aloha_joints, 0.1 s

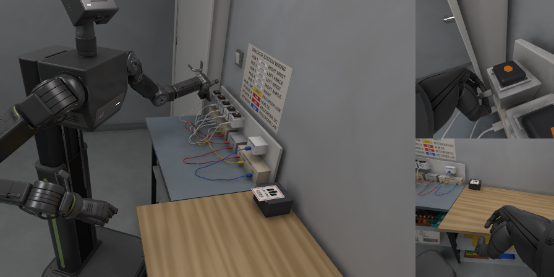R joints -49 38 45 131 94 -69 -9, 271 -320 181, -13 51 -85, 97 26 0, 11, tips 14 22 91, 15 56 91, 5 36 62, -8 34 55, -18 33 50. L joints 10 42 45 62 -6 -69 88, 321 793 122, 41 22 -88, 60 -80 7, 5, tips 11 -27 90, 15 -50 92, 6 -38 53, -9 -36 46, -18 -36 42. Torso joints 781. Base. Camera 670 -906 843, -17 85 -49, 96 25 10
[0.169, 0.742, 0.781, 1.082, -0.110, -1.203, 1.531, 0.06, 0.011, -0.027, 0.090, 0.015, -0.050, 0.092, 0.006, -0.038, 0.053, -0.009, -0.036, 0.046, -0.018, -0.036, 0.042, -0.848, 0.670, 0.783, 2.279, 1.641, -1.205, -0.161, 0.14, 0.014, 0.022, 0.091, 0.015, 0.056, 0.091, 0.005, 0.036, 0.062, -0.008, 0.034, 0.055, -0.018, 0.033, 0.050, 0.781, 0.000, 0.000, 0.000]

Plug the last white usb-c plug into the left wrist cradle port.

[0.151, 0.739, 0.791, 1.099, -0.089, -1.197, 1.504, 0.13, 0.011, -0.023, 0.090, 0.014, -0.056, 0.092, 0.006, -0.038, 0.054, -0.009, -0.035, 0.047, -0.018, -0.035, 0.043, -0.848, 0.670, 0.783, 2.279, 1.641, -1.205, -0.161, 0.14, 0.014, 0.022, 0.091, 0.015, 0.056, 0.091, 0.005, 0.036, 0.062, -0.008, 0.034, 0.056, -0.017, 0.033, 0.049, 0.781, 0.000, 0.000, 0.001]
